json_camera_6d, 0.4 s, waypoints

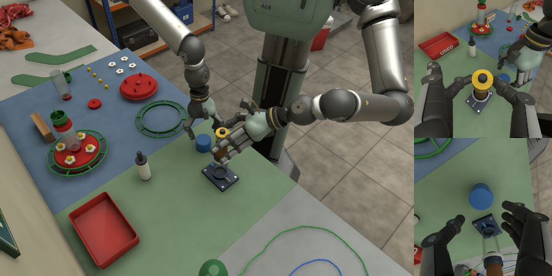R -10 -19 1019, 9 73 68, 95 -27 17, 69, tips 0 -44 145, 23 43 146, 0 43 147, -23 43 147. L 51 -14 842, -80 23 56, 22 -75 63, 30, tips 0 24 144, 23 -85 143, 0 -24 147, -23 -85 143. Base. Camera 862, 0 -65 -76
{"right": {"position": [-0.010, -0.019, 1.019], "rotation": [-0.311, -0.624, 0.717, 0.947, -0.272, 0.174], "gripper": 0.069, "thumb": [0.000, -0.044, 0.145], "index": [0.023, 0.043, 0.146], "middle": [0.000, 0.043, 0.147], "ring": [-0.023, 0.043, 0.147]}, "left": {"position": [0.051, -0.014, 0.842], "rotation": [-0.563, -0.625, -0.541, 0.224, -0.745, 0.628], "gripper": 0.030, "thumb": [0.000, 0.024, 0.144], "index": [0.023, -0.085, 0.143], "middle": [0.000, -0.024, 0.147], "ring": [-0.023, -0.085, 0.143]}, "base": [0.000, 0.000, 0.000]}

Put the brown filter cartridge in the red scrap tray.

{"right": {"position": [-0.005, -0.027, 0.983], "rotation": [0.481, -0.528, 0.700, 0.850, 0.083, -0.520], "gripper": 0.069, "thumb": [0.000, -0.044, 0.145], "index": [0.023, 0.042, 0.147], "middle": [0.000, 0.043, 0.147], "ring": [-0.023, 0.043, 0.147]}, "left": {"position": [0.050, -0.014, 0.842], "rotation": [-0.563, -0.624, -0.542, 0.224, -0.747, 0.627], "gripper": 0.015, "thumb": [0.000, -0.015, 0.122], "index": [0.023, -0.089, 0.140], "middle": [0.000, 0.034, 0.102], "ring": [-0.023, -0.089, 0.140]}, "base": [0.000, 0.000, 0.000]}
